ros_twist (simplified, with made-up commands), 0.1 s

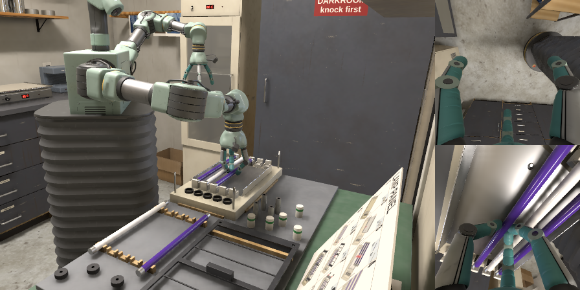R 482 -216 916, 2 1 -100, -83 55 -1, 7, tips 0 -19 145, 3 7 145, -7 6 142. L 392 378 1141, 0 0 -100, 0 -100 0, 142, tips 0 82 147, 71 -41 147, -71 -41 147. Base. Camera 309 -1301 1359, 10 95 -30, 99 -10 2

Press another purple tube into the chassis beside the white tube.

right_twist: {linear: {x: 0.003, y: 0.000, z: 0.028}, angular: {x: 0.00, y: 0.00, z: 0.00}}
right_gripper: {position: 0.028}
right_thumb: {thumb_x: 0.000, thumb_y: 0.000, thumb_z: 0.000}
right_index: {index_x: 0.000, index_y: 0.000, index_z: 0.000}
right_middle: {middle_x: 0.000, middle_y: 0.000, middle_z: 0.000}
left_twist: {linear: {x: 0.006, y: -0.001, z: -0.002}, angular: {x: 0.00, y: 0.00, z: 0.00}}
left_gripper: {position: 0.142}
left_thumb: {thumb_x: 0.000, thumb_y: 0.000, thumb_z: 0.000}
left_index: {index_x: 0.000, index_y: 0.000, index_z: 0.000}
left_middle: {middle_x: 0.000, middle_y: 0.000, middle_z: 0.000}
cmd_vel: {linear: {x: 0.000, y: 0.000}, angular: {z: 0.00}}
